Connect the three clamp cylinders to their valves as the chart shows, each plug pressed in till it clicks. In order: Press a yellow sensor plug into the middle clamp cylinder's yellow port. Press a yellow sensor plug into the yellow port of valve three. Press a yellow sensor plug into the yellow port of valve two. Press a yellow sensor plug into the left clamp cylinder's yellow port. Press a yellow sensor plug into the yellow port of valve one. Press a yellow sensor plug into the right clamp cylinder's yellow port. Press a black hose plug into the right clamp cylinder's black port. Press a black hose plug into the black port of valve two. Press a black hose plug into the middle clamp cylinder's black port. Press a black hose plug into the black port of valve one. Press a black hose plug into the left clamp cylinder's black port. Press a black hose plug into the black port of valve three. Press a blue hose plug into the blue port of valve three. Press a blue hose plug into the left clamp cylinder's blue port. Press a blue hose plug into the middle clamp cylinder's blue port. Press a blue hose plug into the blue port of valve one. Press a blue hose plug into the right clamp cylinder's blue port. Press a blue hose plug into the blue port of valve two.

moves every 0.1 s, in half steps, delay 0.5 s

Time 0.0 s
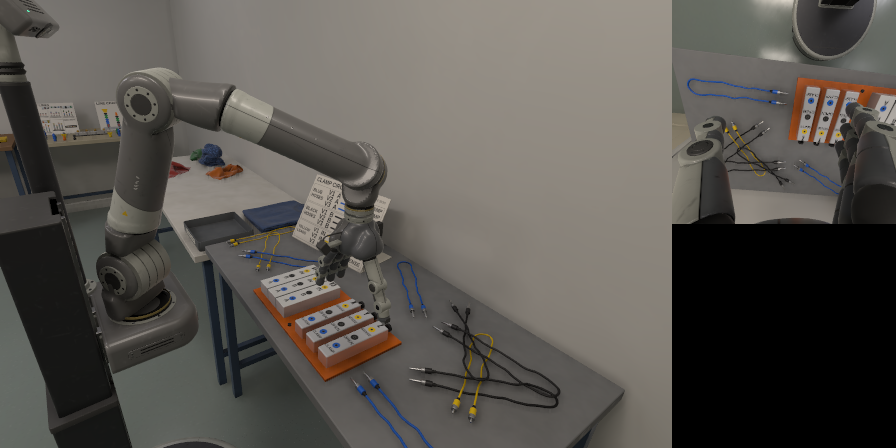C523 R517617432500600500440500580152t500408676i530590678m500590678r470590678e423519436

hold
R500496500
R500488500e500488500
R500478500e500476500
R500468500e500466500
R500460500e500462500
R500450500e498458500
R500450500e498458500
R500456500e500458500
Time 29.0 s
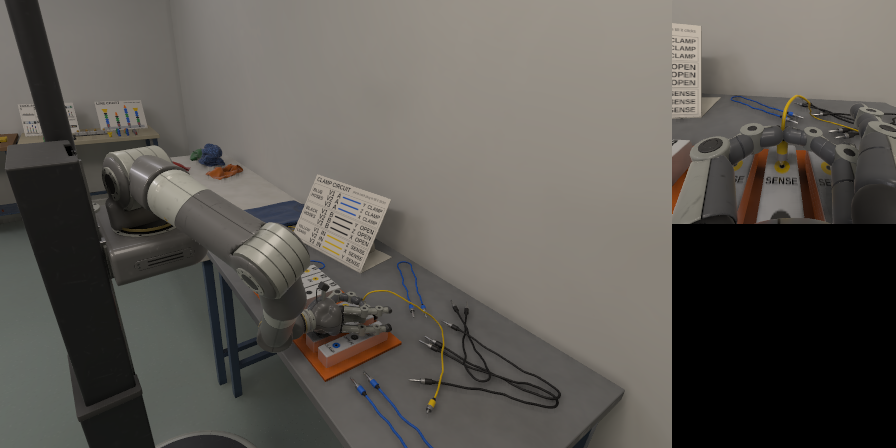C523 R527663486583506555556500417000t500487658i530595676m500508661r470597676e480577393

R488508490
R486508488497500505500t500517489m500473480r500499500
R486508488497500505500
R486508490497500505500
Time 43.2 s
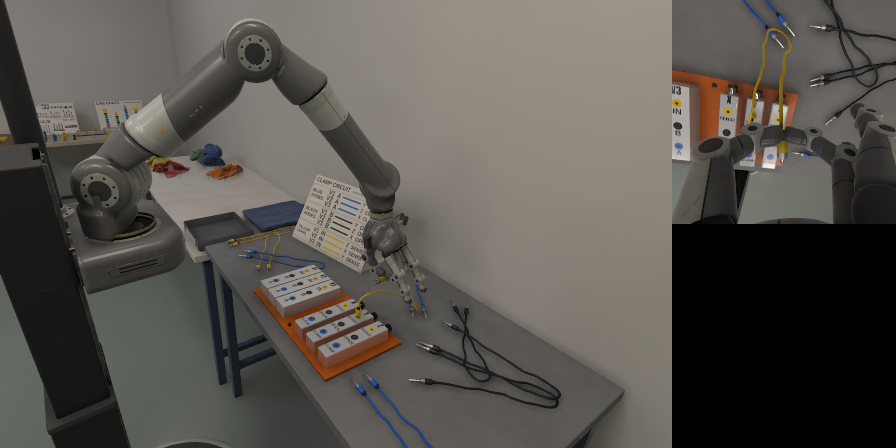C523 R539636484518598505565492424000t500487658i530595676m500509661r470596676e463495457

R460504555530504473500e488504538
R457506535526504474500e497512531
R460508517522506474500
R461508506520506474500
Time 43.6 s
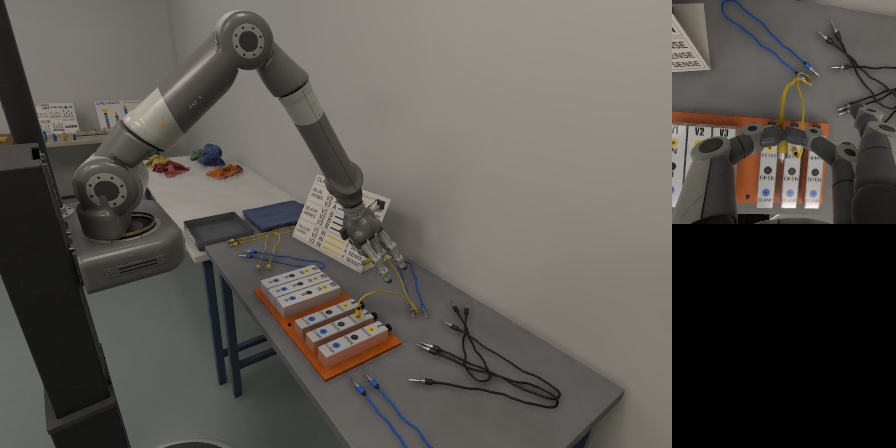C523 R533636507536591520557495418000t500487658i530595676m500509661r470596676e457492466

R460506500520504472500
R459506495518502473500
R463506494514502473500
R463504496514500473500
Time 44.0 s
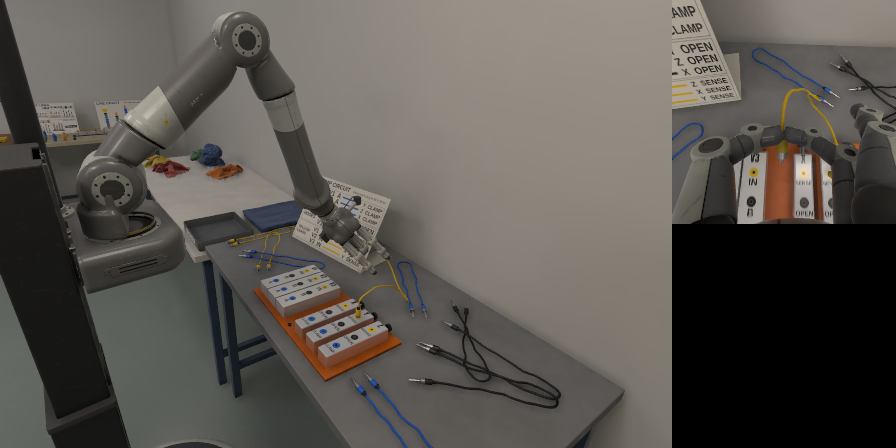C523 R523637521556574537553503415000t500487658i530595676m500509661r470596676e454494476

R461504496514496471500
R463506496514496471500e545576517
R461510496514494473500
R457516499512492474500
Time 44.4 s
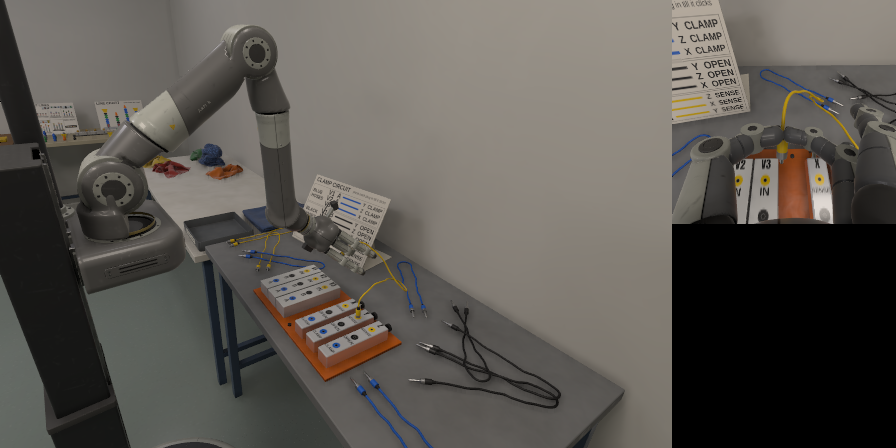C523 R515637521568559544552504414000t500487658i530595676m500509661r470596676e458499479

R457536497512492476500
R461556494513494480500
R477574498512498484500e552650471
R496582503510502488500e533638478
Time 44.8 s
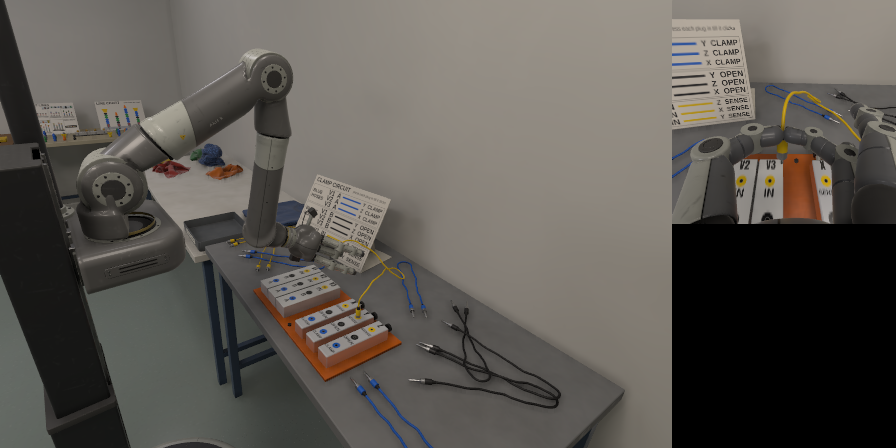C523 R507637521577540550553502416000t500487658i530595676m500509661r470596676e466512483

R511572508508504489500e519610483
R520554511507504491500
R520536511505502493500
R516520510505502495500
